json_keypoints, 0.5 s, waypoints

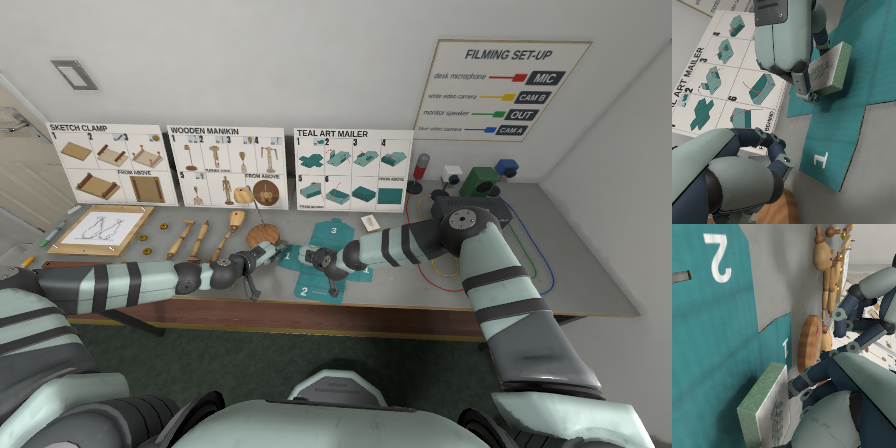R 510 99 30, 63 -10 -77, 14 99 -1, 31, tips 11 9 104, 12 66 105, 6 38 52, -8 36 47. L 482 230 43, 34 7 -94, -79 56 -24, 0, tips 28 -66 79, 24 -92 102, 4 -34 54, -9 -32 49. Base. Camera 131 7 667, 63 3 -78, 5 -100 0
{"right": {"points": [434.0, 110.7, 121.9, 506.3, 74.1, 29.9, 513.4, 124.2, 29.4], "thumb": [11.5, 8.9, 104.4], "index": [12.2, 66.0, 105.2], "middle": [5.7, 38.2, 52.4], "ring": [-8.3, 35.6, 46.6]}, "left": {"points": [441.2, 222.1, 155.9, 473.9, 236.0, 40.8, 489.7, 224.7, 45.7], "thumb": [27.8, -65.9, 79.5], "index": [24.2, -92.2, 101.7], "middle": [4.2, -34.2, 53.7], "ring": [-8.6, -31.6, 49.4]}, "base": [0.0, 0.0, 0.000]}

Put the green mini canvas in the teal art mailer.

{"right": {"points": [434.8, 109.3, 121.3, 508.4, 80.4, 29.3, 513.3, 115.3, 29.0], "thumb": [12.1, 24.6, 102.5], "index": [13.9, 50.8, 102.4], "middle": [5.8, 38.2, 52.3], "ring": [-8.3, 35.1, 46.9]}, "left": {"points": [441.1, 221.9, 156.1, 473.9, 235.9, 41.1, 489.7, 224.6, 46.0], "thumb": [28.1, -65.4, 80.2], "index": [24.2, -92.3, 101.7], "middle": [4.2, -34.2, 53.6], "ring": [-8.7, -31.8, 49.6]}, "base": [0.1, 0.0, 0.000]}
